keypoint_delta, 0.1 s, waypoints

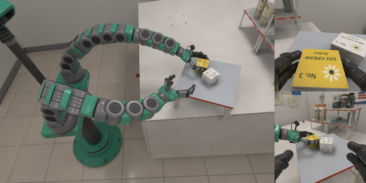R 126 723 586, 70 21 68, 70 0 -72, 100, tips 0 -59 146, 12 58 147, -12 58 147. L 289 840 806, 84 39 -38, -41 0 -91, 66, tips 0 43 146, 12 -41 147, -12 -41 147. Camera 1053, -11 79 60, 99 13 0

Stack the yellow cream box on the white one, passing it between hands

R499500500498500503504500496t500500500i500500500m500500500 L500500499508500517493500485t500491498i500507499m500506499
